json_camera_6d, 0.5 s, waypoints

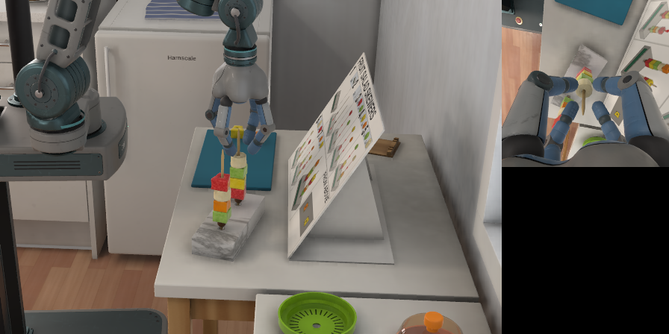R -21 -48 1578, -1 90 44, 85 24 -47, 38, tips 0 -28 157, 28 0 157, 0 29 158, -28 0 158. Base. Camera 810, 2 -90 -43
{"arm": {"position": [-0.021, -0.048, 1.578], "rotation": [0.532, -0.362, 0.765, 0.846, 0.242, -0.474], "gripper": 0.038, "thumb": [0.000, -0.028, 0.157], "index": [0.028, 0.000, 0.157], "middle": [0.000, 0.029, 0.158], "ring": [-0.028, 0.000, 0.158]}, "base": [0.000, 0.000, 0.000]}

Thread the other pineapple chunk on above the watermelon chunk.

{"arm": {"position": [-0.021, -0.125, 1.606], "rotation": [0.478, -0.371, 0.796, 0.878, 0.226, -0.423], "gripper": 0.038, "thumb": [0.000, -0.028, 0.157], "index": [0.029, 0.000, 0.157], "middle": [0.000, 0.029, 0.158], "ring": [-0.029, 0.000, 0.158]}, "base": [0.000, 0.000, 0.000]}
